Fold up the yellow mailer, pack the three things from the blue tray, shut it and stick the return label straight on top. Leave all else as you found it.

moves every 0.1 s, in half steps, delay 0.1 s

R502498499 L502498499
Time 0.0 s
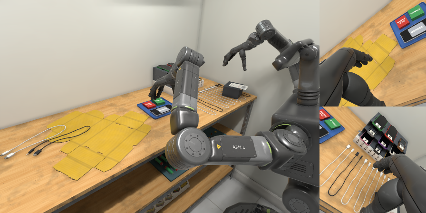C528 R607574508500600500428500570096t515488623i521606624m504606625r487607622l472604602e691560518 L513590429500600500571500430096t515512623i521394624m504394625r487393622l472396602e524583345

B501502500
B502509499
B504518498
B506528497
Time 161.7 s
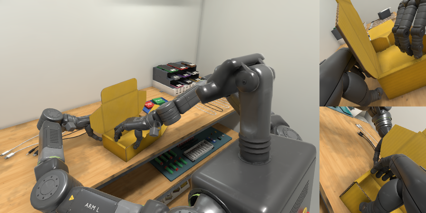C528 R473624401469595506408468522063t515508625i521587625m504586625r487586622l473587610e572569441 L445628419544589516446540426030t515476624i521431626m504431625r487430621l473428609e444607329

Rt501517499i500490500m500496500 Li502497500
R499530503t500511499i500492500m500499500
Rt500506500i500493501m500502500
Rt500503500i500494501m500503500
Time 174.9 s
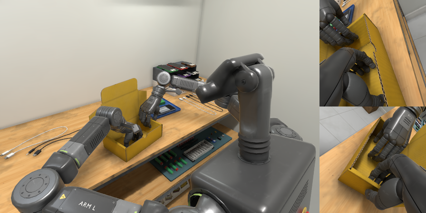C528 R496629445499600500437499422012t516535623i523562625m504563624r488562621l472561610e583592450 L478637413499600500448500414057t515489624i521417625m504417625r487417621l473415609e440599321

Rt504537480 Lt500500501i499500500
Lt500501501
Lm501506501
Li499502500m501505501
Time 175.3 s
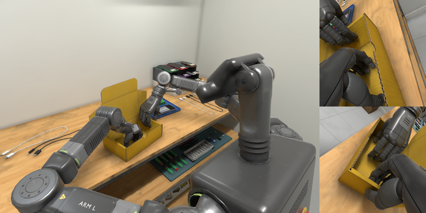C528 R496629444499600500437499422012t514535623i520562625m504563624r487562621l472559610e583592450 L478637413499600500449500414055t515488624i521416625m503421625r487417621l473415609e440599321

Ri500473487 Lm501504501
Lm501503501
Rt505536481i500474489 Li499502501m501502501
R502494503t502519493i499487496m500494498r500498499
R497494499t499500500i500501500m499500500r500501500 Li499503501m501501502
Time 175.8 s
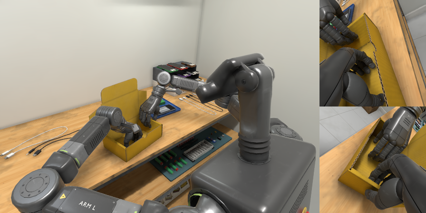C528 R496629444499600500437499422012t515535623i519562625m504563624r487562621l472559610e583592450 L477637413499600500449500414055t515488625i521416625m504421625r487417621l473415609e440599321

R495494496t500499500i501501500m500501500l500501500 Lm501501501
R495496496500500500500t500501499i500499500m501500500r500499500e495492499 Lm501500501
R495502496t500502499i500499500m501500500r500501500l500501500 Li499503500m501499501
R495510496t500502499i500501500m500501500r500502500l500502500 Lm501498501
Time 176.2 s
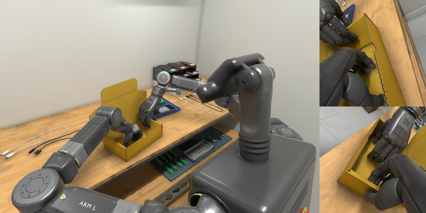C528 R496629444499600500437500422018t514531624i520564626m504564625r487562621l472560610e583592449 L478637413500600500449500414055t515489625i521417626m504421625r487417621l473415609e440599321

R496520493502500499500t500494499i500508499m499508500r500508500l500508500 Li500504500m501497501
R496530493504500495500t500492499i501510499m499511500l500509500
R497528495506500494500t501492500i501509499m500511500l500509500 Lm500496501
Rt501497501i501505500m500505500r500500501l500503500 Lm500496501
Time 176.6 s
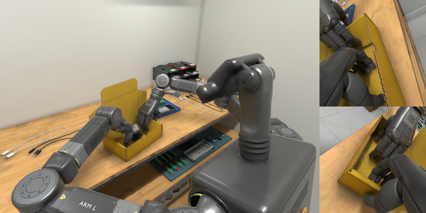C528 R495633443501600501437502422034t514524623i521572625m503573625r487570621l473568610e582592449 L477637413500600500449500414055t515489625i521416626m505421625r487417621l473415609e440599321

R501504502500500500500t501502501i500503501m500497501r500501500 Li499505500m499495501
R504498502495500503500t500505501
R505498504492500507500t500505500m500491500l500497500 Li500506499m499494501
R505496504492500507500t500504499i500497500m501498499l500501500
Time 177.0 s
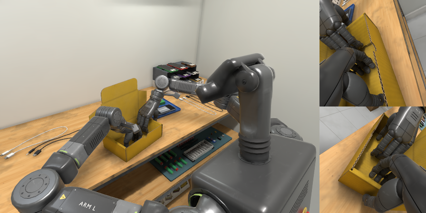C528 R495634443500600501437501422035t515525625i521577626m503574626r487571621l473570610e582593449 L478637413500600500449500414055t515488625i521416625m504420625r487417621l473415609e440599321

R504496507492500507500t500506498i500496499 Li500507500
R504496507492500507500t500507499i500494499m500498499l500501500 Lm499493502
R506498506492500507500t500506499m500496499 Li500508501
R506498506492500507500t500506499i500496500m500495499 Lt500501499i500509500m499492502
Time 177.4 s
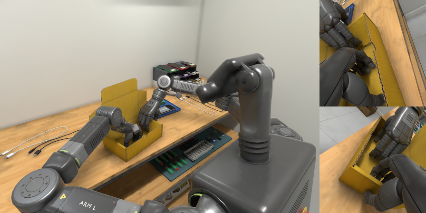C528 R496633444496600496438494422027t515530623i521572625m504572625r487571621l473571610e584595450 L478637413499600499449499414055t515488625i521416625m504420625r487417621l473415609e440599321

R506498506491500508500t501506499i500495500m500495499l500498500 Li500509500
R506498506491500508500t501506498i500495499m500495499r501499500 Li500509500
R506500506t501507498i500494499m500495499l500498500 Lt500500501i500510500m500491502
Rt501507498i500494499m500494499l500498500 Lt500500501
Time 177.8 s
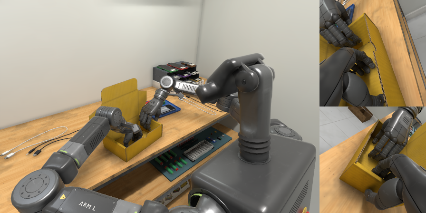C528 R496633445491599490438487423020t516535623i521570625m504570625r488571621l473569610e586598450 L478637413500600500449500414056t515489624i521416625m504419625r487417621l473415609e440599320

Rt500507498i500493498m500493498r500499500
R501498502t500508498i500492498 Li500511500m499491502
Rt501509498i499491498m501492498r500499500 Lm499491502
Rt501510497i499491498r500499500 Li500510500m499491502
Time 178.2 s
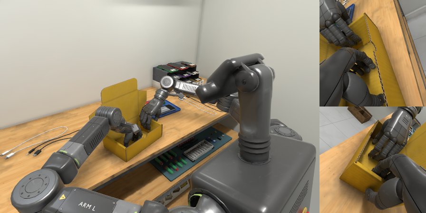C528 R496633445491599490438486423018t515536623i521569625m504570625r488570621l473567610e586598450 L477637413500600500449500414056t515489625i521418625m504418625r487417621l473415609e440599320

Rt501511496i499490498m500491498r500498500l500499499
Rt501513495i500489497m500491497l500498499 Li500507500
Rt501514495i500488497m500490497r500498500 Li501505500
Rt502515495i500487497r500498500 Li501503500m499496502
Rt502517494r500497499 Li501502500m499497502
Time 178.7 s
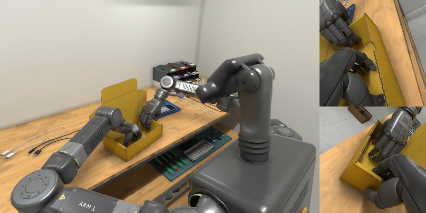C528 R496633445491599490438486423017t515536623i521569625m504569626r488569621l473566609e586598450 L477637413500600500449500414055t515489625i521423625m504414625r487417621l473415609e440599320

Rt502518493i500487496m501490496 Li501501500m499498502
Li501500500m499499502
Rt502520492i499486496m500489496 Li501499500
Li501498501m499500502
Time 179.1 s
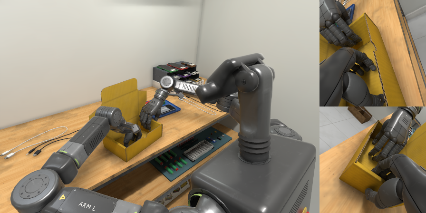C528 R496633445491599490438486423017t516536623i521568625m505568625r488568621l473566609e586598450 L477637413499600500449500414056t515489625i521423625m504414625r487417621l473415609e440599320

Rt502522491i499485496m500489496 Li501497501m499501502
Rt502523490i500484495m501488496 Li500496501m499502502
R502500503t503524489i500483495m501487496r500497500 Li500495500
R503498505491502505500 Li500494500m499503502
R506496506482502513500t503526488i499482494m500487495 Li501493500m499504501
